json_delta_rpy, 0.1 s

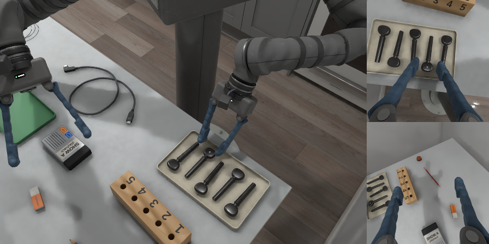R 343 -507 246, 75 1 -66, 3 -100 2, 124. L 378 -157 60, 19 -48 -86, -93 -37 0, 42. Camera 760 -433 795, -52 26 -81, 44 90 1

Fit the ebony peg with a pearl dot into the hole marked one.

{"left": {"position": {"x": -0.4, "y": -1.2, "z": -6.9}}}
